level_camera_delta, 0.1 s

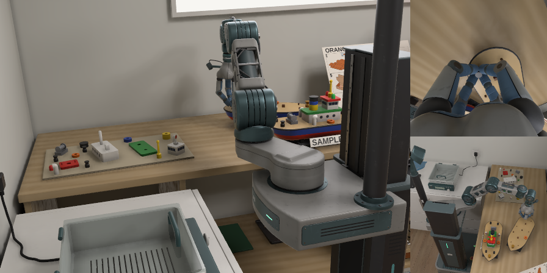R 84 452 1720, 0 100 0, 98 0 22, 8, tips 0 -13 156, 13 0 157, 0 14 157, -14 0 157. Base. Camera 557, -1 32 95, 100 4 0

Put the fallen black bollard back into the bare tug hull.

R500501499499500501492t500506497i488500493m500488494r513500493 B500500500
